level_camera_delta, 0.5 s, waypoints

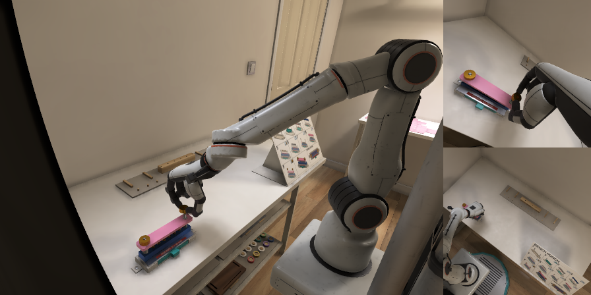R -79 508 650, 0 100 0, -76 0 65, 10, tips 24 44 154, 25 87 156, 9 64 89, -15 61 79, -31 59 72. Base. Camera 1406, 3 41 91, 100 -7 0

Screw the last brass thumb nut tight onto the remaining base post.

R502505499500500500490t501507498i501493497m500500500r500500500l501500500 B500500500
